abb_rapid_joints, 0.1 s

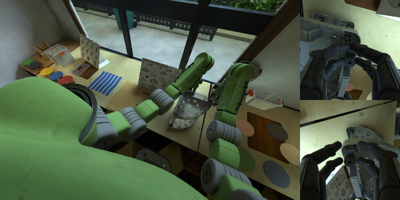R joints -1 24 43 49 113 156 -56, 611 -191 319, -1 0 -100, -98 19 1, 29, tips 19 -23 147, 18 22 147, -18 23 147, -18 -23 147. L joints -22 36 35 38 125 142 -21, 609 -21 320, -1 0 -100, 98 22 -1, 0, tips 18 6 143, 18 -6 142, -18 -18 146, -18 18 146. Torso joints 833. Base. Camera 97 30 905, 47 24 -85, 45 -89 0
T_ROB_R: MoveAbsJ [-0.7,24.2,42.9,48.6,112.8,156.4,-55.6], vmax, fine, tool0;
T_ROB_R: g_MoveTo 28.9;
T_ROB_R: Set_thumb [18.7,-22.7,146.7];
T_ROB_R: Set_index [18.4,22.2,146.5];
T_ROB_R: Set_middle [-18.4,23.4,147.0];
T_ROB_R: Set_ring [-18.4,-23.2,146.6];
T_ROB_L: MoveAbsJ [-22.5,36.3,35.1,38.5,124.7,142.1,-20.5], vmax, fine, tool0;
T_ROB_L: g_MoveTo 0.0;
T_ROB_L: Set_thumb [18.4,6.5,142.8];
T_ROB_L: Set_index [18.4,-5.8,141.8];
T_ROB_L: Set_middle [-18.4,-17.8,145.8];
T_ROB_L: Set_ring [-18.4,17.8,146.3];
Set_torso [832.8];
Set_base [0.0,0.0,0.0];

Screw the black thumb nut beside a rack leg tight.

T_ROB_R: MoveAbsJ [-0.7,25.0,45.4,43.2,118.3,150.2,-77.4], vmax, fine, tool0;
T_ROB_R: g_MoveTo 29.0;
T_ROB_R: Set_thumb [18.7,-22.5,146.2];
T_ROB_R: Set_index [18.4,22.2,146.2];
T_ROB_R: Set_middle [-18.4,21.1,146.9];
T_ROB_R: Set_ring [-18.4,-22.0,146.7];
T_ROB_L: MoveAbsJ [-22.2,37.9,36.6,33.1,128.2,137.2,-44.7], vmax, fine, tool0;
T_ROB_L: Set_thumb [18.4,4.6,142.4];
T_ROB_L: Set_index [18.4,-3.1,140.9];
T_ROB_L: Set_middle [-18.4,-2.6,140.5];
T_ROB_L: Set_ring [-18.4,1.3,140.0];
Set_base [0.0,-0.2,0.0];
